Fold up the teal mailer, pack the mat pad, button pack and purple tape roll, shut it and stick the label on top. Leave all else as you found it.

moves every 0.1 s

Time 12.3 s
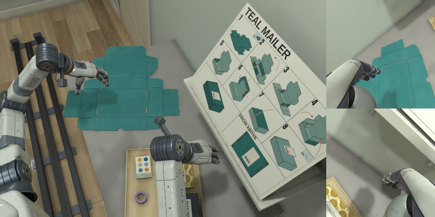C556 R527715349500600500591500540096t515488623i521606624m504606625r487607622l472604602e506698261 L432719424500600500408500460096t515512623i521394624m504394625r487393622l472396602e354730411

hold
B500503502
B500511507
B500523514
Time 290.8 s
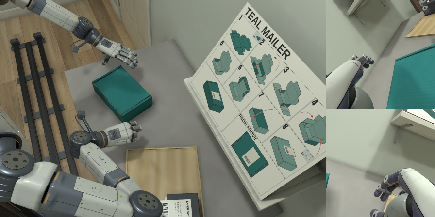C556 R471740388537582543587453516023t515528624i524566625m506566625r490540566l478539560e486701303 L452739469530594486414533539096t515537606i521370607m503369608r487369604l469375583e357649480

R490503474495509484500e479537495
R493503469495509485500e467544473
R496503464495509486500e461540460
R500503460495508486500e465525457
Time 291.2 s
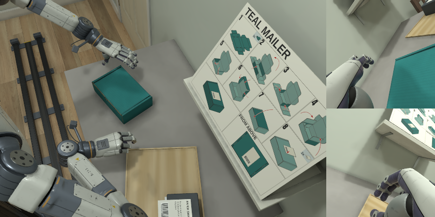C556 R468740376558575531577437509023t515528624i524566625m506566625r490540566l478539560e475716295 L452739469530594486414533539096t515537606i521370607m503369608r487369604l469375583e357649480

R502503457496507487500e471511456
R505503455496507488500e476499453
R508503452497507489500e477491452
R510502449497506489500e479483452
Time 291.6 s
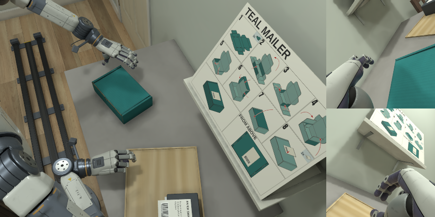C556 R471740357573565521566425505023t515528624i524566625m506566625r490540566l478539560e464717276 L452739469530594486414533539096t515537606i521370607m503369608r487369604l469375583e357649480

R510502448497506490500e481478454
R510501448497506490500e483474459
R510502448497506490500e485472465
R510502448497506490500e487471469
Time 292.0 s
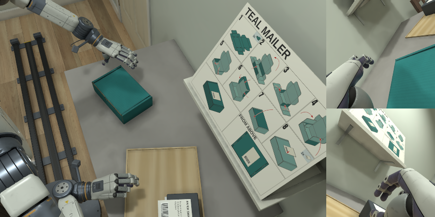C556 R476741335583555513555416503023t515528624i524566625m506566625r490540566l478539560e457706259 L452739469530594486414533539096t515537606i521370607m503369608r487369604l469375583e357649480

R511503450497506491500e489473475
R514507460497505493500e490480481
R518512473498504495500e490490488
R522518487499502497500e488501493
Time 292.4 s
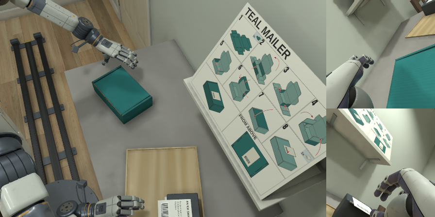C556 R482743318589546506546411503023t515528624i524566625m506566625r490540566l478539560e453698251 L452739469530594486414533539096t515537606i521370607m503369608r487369604l469375583e357649480

R523520496e487508496
R515513500e491507498
L500500500
R500500500
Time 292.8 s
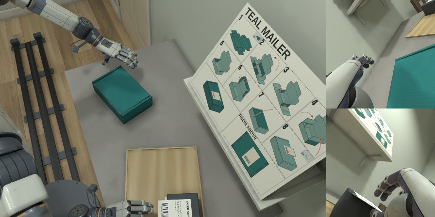C556 R488748317589545505545411503023t515528624i524566625m506566625r490540566l478539560e450700250 L452739469530594486414533539096t515537606i521370607m503369608r487369604l469375583e357649480

hold
hold
R506502501
R515505501500501500500e496504499
R520506501e495504499
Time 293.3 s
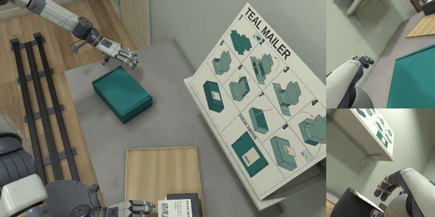C556 R491749317589545505545411503023t515528624i524566625m506566625r490540566l478539560e449700250 L452739469530594486414533539096t515537606i521370607m503369608r487369604l469375583e357649480

R520506500
R516503501
R513502501
R508500501
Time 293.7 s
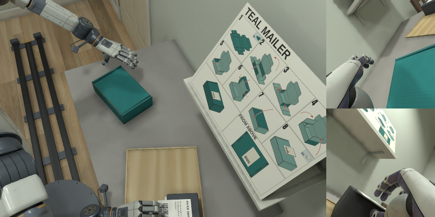C556 R497751317589545504545411502023t515528624i524566625m506566625r490540566l478539560e450701250 L452739469530594486414533539096t515537606i521370607m503369608r487369604l469375583e357649480

hold
hold
Rt500501500i500499500
Rt500505500i500495500m500496500
hold
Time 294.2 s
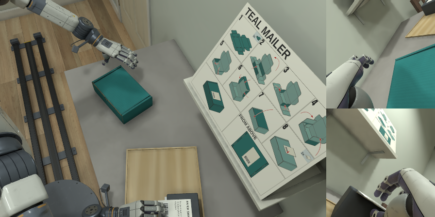C556 R498751317589545504545411502020t515530624i524564625m506565625r490540566l478539560e450700250 L452739469530594486414533539096t515537606i521370607m503369608r487369604l469375583e357649480

Rt500505500i500495500m500496500
Rt500504500i500495500m500496500
Rt500504500i500495500m500496500
Rt500504500i500495500m500496500
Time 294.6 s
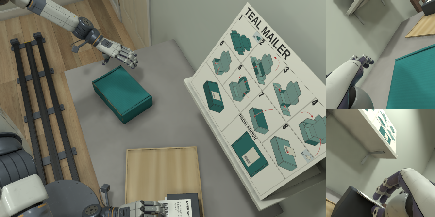C556 R498751317589545504545411502008t515535624i524558625m506559625r490540566l478539560e450700250 L452739469530594486414533539096t515537606i521370607m503369608r487369604l469375583e357649480

Rt500505500i500495500m500496500
Rt500505500i500495500m500496500
Rt500505500m500496500
Rt500500499i500499499m500495500
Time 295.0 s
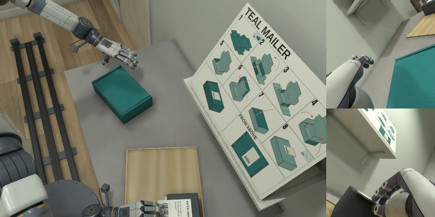C556 R498751317589545504545411502000t515539625i524554626m506555625r490540566l478539560e450700250 L452739469530594486414533539096t515537606i521370607m503369608r487369604l469375583e357649480

Rt500504499i499496499m500500499
Rt500509497i499494498m500499498r500500499l501500499
Rt501513496i498493498m500497498r500500497l501500497
Rt501514495i498492497m500495498
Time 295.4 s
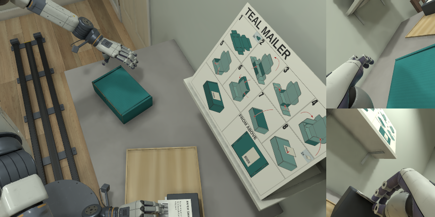C556 R498750317589545504545411502000t515540624i525554626m506554624r490540565l479539559e450700250 L452739469530594486414533539096t515537606i521370607m503369608r487369604l469375583e357649480

Rt501512496r500500497l501500497
Rr500500497l501500498
Rr500500497l501500498
Rr500500497l500500498
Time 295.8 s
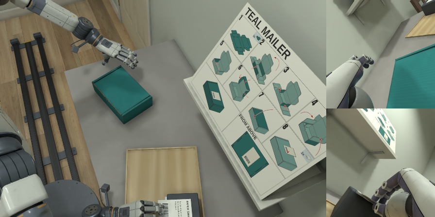C556 R498750317589545504545411502000t515541624i524554626m507554625r490540561l479539555e450700250 L452739469530594486414533539096t515537606i521370607m503369608r487369604l469375583e357649480

hold
Rr500501497l500500498
hold
hold
R500497500r500501498l500501499
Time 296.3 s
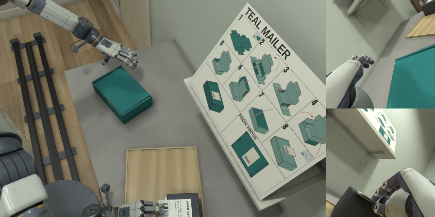C556 R498750318589545504545411502000t515541624i524554626m507554625r490541558l479539553e450700250 L452739469530594486414533539096t515537606i521370607m503369608r487369604l469375583e357649480

R500493500
R498489500
R495486500i498492497r499501499l500501499
R493483500
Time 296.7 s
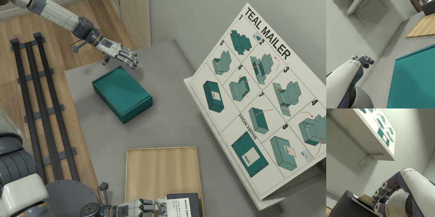C556 R497746317589545504545411502000t515542624i524552626m507554625r490542556l478541552e451697249 L453739469530594486414533539096t515537606i521370607m503369608r487369604l469375583e357649480

R493481499
R493481500e503488496
R492480500e498489494
R491476500e497487493
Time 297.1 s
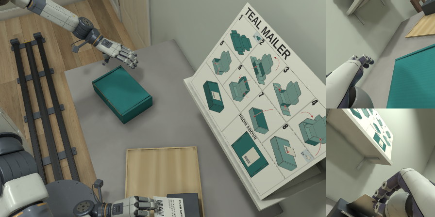C556 R494738317589546504545411502000t515542624i524552626m507554625r490542556l478541551e453692248 L453739469530594486414533539096t515537606i521370607m503369608r487369604l469375583e357649480

R490472499e502482495
R489470500
R490473500
R495484500
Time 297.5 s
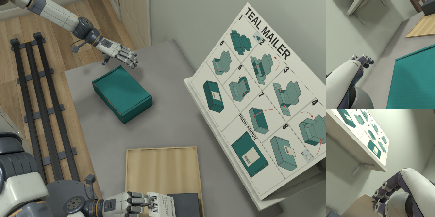C556 R490726317589545504545411503000t515542624i524552626m507554625r490542556l478541551e456684247 L452739469530594486414533539096t515537606i521370607m503369608r487369604l469375583e357649480

R499494500
hold
hold
hold
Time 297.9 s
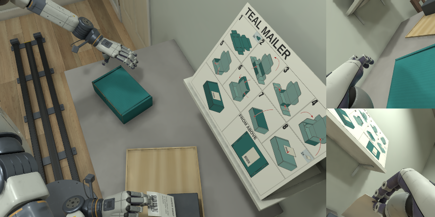C556 R490726317589545504545411502000t515542624i524552626m507554625r490542556l478541551e457683247 L452739469530594486414533539096t515537606i521370607m503369608r487369604l469375583e357649480

Lt507496503i500499499
Lt536474511i502495497m501495500r500498500
Lt561441505i504492494m501488499r499495499l498500500
Lt559411484i505490492m501484497r497490496l495501501
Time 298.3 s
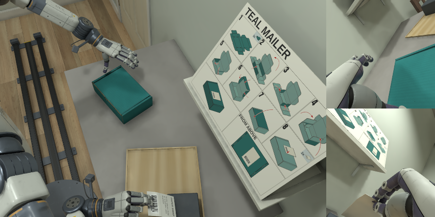C556 R490726317589545504545411502000t515542624i524552626m507554625r490542556l478541551e457683247 L452739469530594486414533539096t565498616i524364603m504360608r487365603l468375583e357649480

Lt523399463i504493495m500483493r496490495l492502502
Lt485416461m500490495r496495497l493502501
Lt473451477i501498498m500499501r498498499
Lt482482493i498503504m500504504r499498499
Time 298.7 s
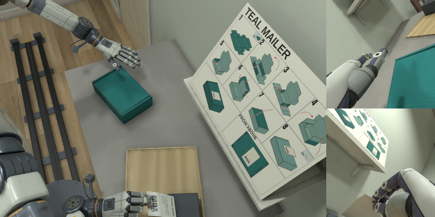C556 R490726317589545504545411502000t515542624i524552626m507554625r490542556l478541551e457683247 L452739469530594486414533539033t565401575i527358598m504348604r483357599l461377585e357649480

Lt491503506i493525520m499525517r500509508l499502502
Lt490521513i490558530m499577516r502552522l502524517
Lt480535512i493581521m501596484r506592500l511566512
Lt469544501i497564507m503575456r507586460l516578481
